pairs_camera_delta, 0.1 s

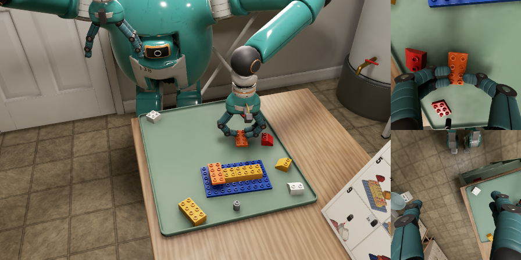R -225 -217 966, 3 76 64, 100 -1 -4, 126, tips 0 -75 146, 12 74 147, -12 74 147. L 128 15 977, 4 77 64, -100 5 0, 19, tips 0 19 129, 12 -16 130, -12 -17 130. Base. Camera 658, -3 -76 -64

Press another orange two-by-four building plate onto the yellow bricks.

L: position x=+0 y=-5 z=-5 grip=-15 thumb thumb_x=+0 thumb_y=-8 thumb_z=-4 index index_x=+0 index_y=+7 index_z=-3 middle middle_x=+0 middle_y=+7 middle_z=-3 | base forward=+0 left=+0 turn_left=+0.0
